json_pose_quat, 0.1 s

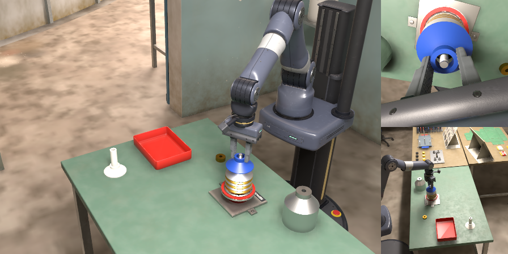R 569 149 169, 0 0 -100, 28 -96 0, 35. Camera 1508 890 990, -60 -61 -52, -72 70 0
{"arm": {"position": [0.569, 0.149, 0.169], "rotation": [0.001, -0.990, -0.140, -0.002], "gripper": 0.035}}

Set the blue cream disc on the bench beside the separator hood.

{"arm": {"position": [0.570, 0.151, 0.210], "rotation": [0.002, -0.990, -0.141, -0.002], "gripper": 0.031}}
